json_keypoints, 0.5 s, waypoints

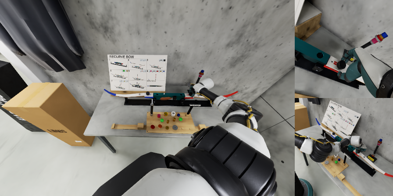R 349 -734 132, 0 0 -100, 75 -66 0, 40, tips 15 20 124, 23 75 126, 6 74 125, -10 40 66, -21 39 60. Base. Head -34 47. Camera 56 -53 756, 56 -38 -73, -57 -82 0
{"arm": {"points": [349.5, -734.5, 252.3, 326.9, -714.8, 132.3, 371.6, -754.1, 132.2], "thumb": [14.9, 19.8, 124.2], "index": [23.4, 74.9, 125.6], "middle": [6.1, 73.8, 125.1], "ring": [-9.9, 40.4, 66.1], "little": [-21.1, 39.2, 59.8]}, "base": [0.0, 0.0, 0.000], "head": [-0.601, 0.820]}

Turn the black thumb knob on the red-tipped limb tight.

{"arm": {"points": [355.9, -731.2, 252.4, 333.4, -711.5, 132.4, 377.8, -751.8, 132.4], "thumb": [14.7, 19.6, 124.2], "index": [23.3, 73.9, 125.5], "middle": [5.8, 73.9, 125.6], "little": [-21.1, 39.2, 59.2]}, "base": [-0.3, -0.1, 0.000]}
